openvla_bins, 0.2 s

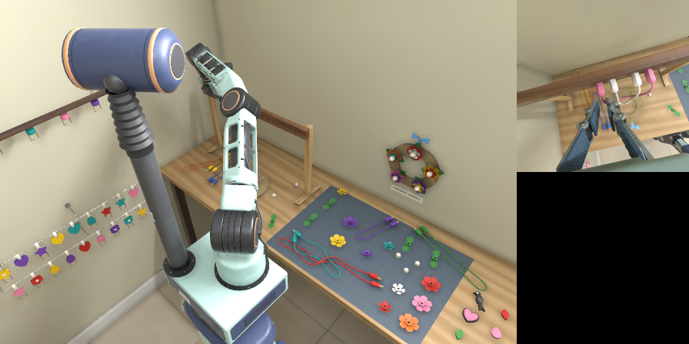R -119 -258 1520, 32 52 79, 72 42 -56, 17. Base. Camera 1123, -7 -76 -65

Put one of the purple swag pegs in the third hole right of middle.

128 128 128 128 128 128 34 128 128 128
